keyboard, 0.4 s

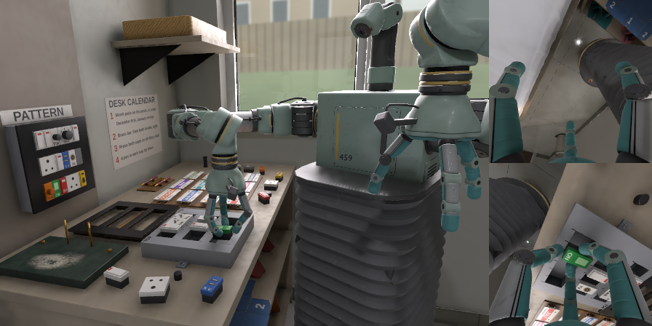R -51 333 696, 0 100 0, -96 0 29, 30, tips 0 -21 146, 20 12 147, -20 12 147. L 269 170 438, 0 100 0, -71 0 70, 142, tips 0 82 147, 71 -41 147, -71 -41 147. Base. Camera 398, -1 24 97, 100 3 0

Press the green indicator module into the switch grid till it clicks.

R> d1 r7 z5 thumb 0 -1 0
